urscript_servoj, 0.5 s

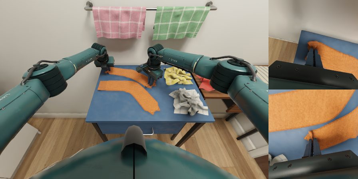R joints 78 13 -91 53 -97 79 -86, 588 -99 189, 2 1 -100, 79 61 2, 4. L joints 75 9 -82 29 -112 55 -156, 723 177 192, 44 -1 -90, 0 -100 1, 4. Torso joints 365. Base. Head 0 48. Camera 106 0 666, 67 0 -74, 0 -100 0
servoj([1.3639, 0.2263, -1.5936, 0.9269, -1.6950, 1.3785, -1.5082]) # right
rq_move(246) # right
servoj([1.3053, 0.1599, -1.4229, 0.5003, -1.9560, 0.9663, -2.7292]) # left
rq_move(247) # left
set_torso([0.365])
set_base([0.000, 0.000, 0.0000])
set_head([-0.0016, 0.8384])

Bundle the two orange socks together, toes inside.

servoj([1.3730, 0.2334, -1.5926, 0.9457, -1.6917, 1.3924, -1.4965]) # right
rq_move(240) # right
servoj([1.3111, 0.1860, -1.4308, 0.5565, -1.9644, 0.9864, -2.6964]) # left
rq_move(243) # left
set_head([-0.0016, 0.8370])
